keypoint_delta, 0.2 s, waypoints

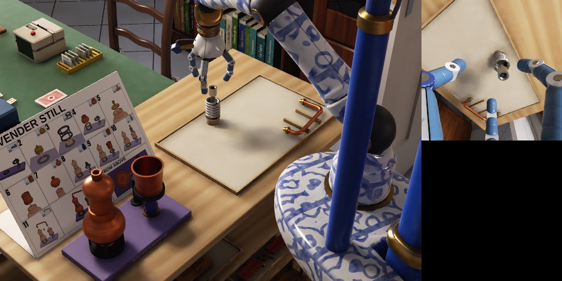R -9 1042 1557, 0 100 0, 23 0 97, 84, tips 0 -50 146, 43 25 146, -43 25 146. Base. Camera 1221, 0 63 78, 100 0 0

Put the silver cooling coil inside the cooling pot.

R510514524499501497501500505i500500500m500500500 B500500500
